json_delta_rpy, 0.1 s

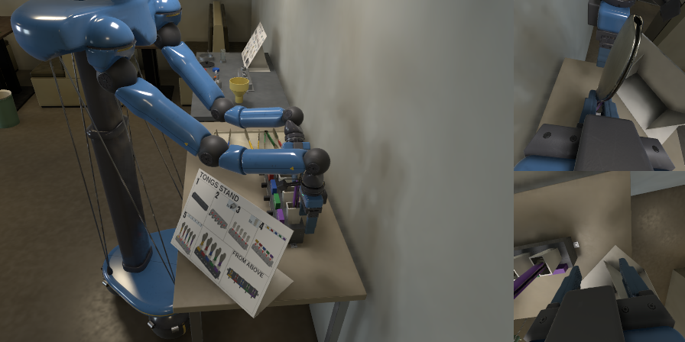R 693 -352 216, 0 0 -100, 25 -97 0, 71. L 653 -197 263, 18 -74 -65, -97 -24 1, 15. Base. Camera 623 -1194 992, -9 81 -58, 99 14 4

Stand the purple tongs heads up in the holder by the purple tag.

{"left": {"position": {"x": 0.4, "y": 0.5, "z": -12.6}, "rotation": {"roll": -0.2, "pitch": 0.2, "yaw": 0.0}, "grip": 0.08}}
